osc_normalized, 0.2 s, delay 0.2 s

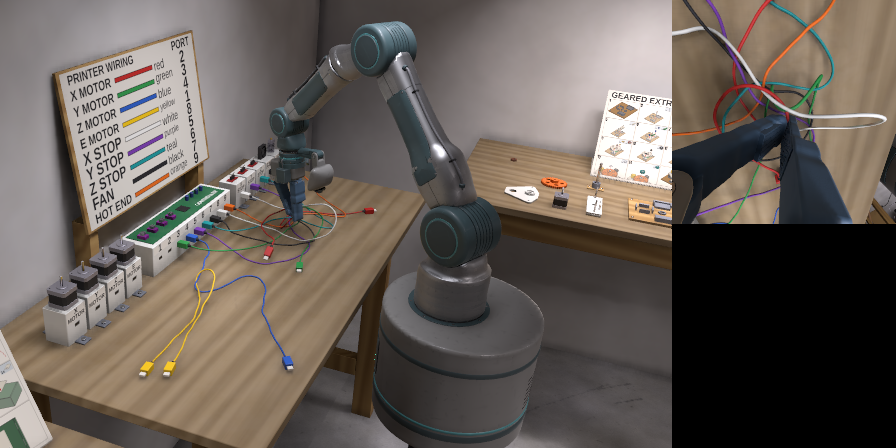R 483 -252 899, -15 5 -99, -91 37 16, 0. Base. Camera -115 1342 1701, 26 -86 -43, -94 -33 7

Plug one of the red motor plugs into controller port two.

[0.029, 0.038, 0.213, 0.000, 0.000, 0.000, 0.99, 0.000, 0.000, 0.000]
